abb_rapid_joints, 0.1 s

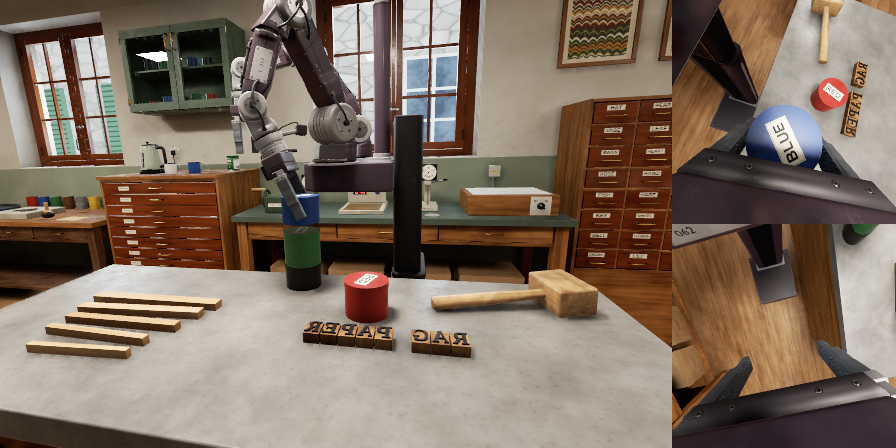R joints -31 25 82 0 73 31, 406 17 345, 0 0 -100, 0 100 0, 110. L joints 54 20 142 -30 39 -21, 96 375 196, -41 -3 -91, -10 99 1, 92. Torso joints 888. Camera -156 1148 339, 22 -95 -21, -98 -21 -3
T_ROB_R: MoveAbsJ [-30.5,25.0,82.4,-0.1,72.6,30.6], vmax, fine, tool0;
T_ROB_R: g_MoveTo 110.0;
T_ROB_L: MoveAbsJ [53.6,19.9,141.6,-30.1,38.7,-20.7], vmax, fine, tool0;
T_ROB_L: g_MoveTo 91.8;
Set_torso [887.9];

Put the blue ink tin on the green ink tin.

T_ROB_R: MoveAbsJ [-30.6,25.0,82.4,-0.1,72.6,30.6], vmax, fine, tool0;
T_ROB_L: MoveAbsJ [50.3,18.9,144.3,-28.9,37.6,-20.2], vmax, fine, tool0;
T_ROB_L: g_MoveTo 81.6;
